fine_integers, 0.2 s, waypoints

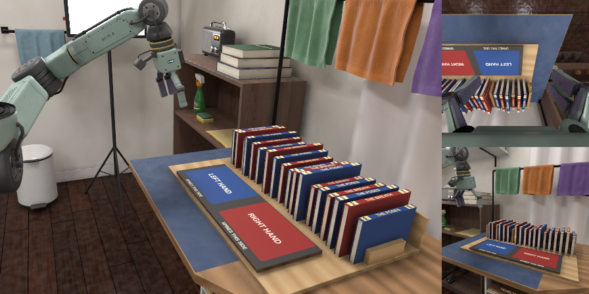R 677 213 263, 25 0 -97, 1 100 0, 120. Base. Camera 339 -748 526, 42 83 -36, 90 -43 5
67667,21325,26330,84,28901,46,11992,0,0,0

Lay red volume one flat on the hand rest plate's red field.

73538,17383,27330,27,28280,154,11997,10,40,-3
